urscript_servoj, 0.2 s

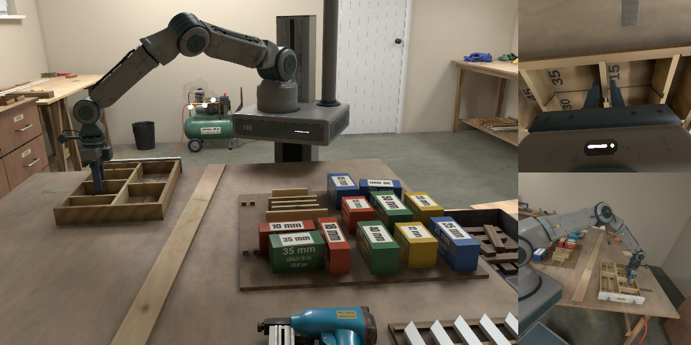R joints 17 68 -32 70 38 52 7, 588 -358 34, 0 0 -100, -89 -45 0, 19. Torso joints 588. Base. Camera 1479 575 485, -86 -39 -34, -41 91 -3
servoj([0.2973, 1.1892, -0.5543, 1.2231, 0.6664, 0.9036, 0.1277])
rq_move(212)
set_torso([0.588])
set_base([0.000, 0.000, 0.0000])

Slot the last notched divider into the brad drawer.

servoj([0.2922, 1.1610, -0.5617, 1.2335, 0.6557, 0.9213, 0.1313])
set_base([0.000, 0.000, -0.0002])
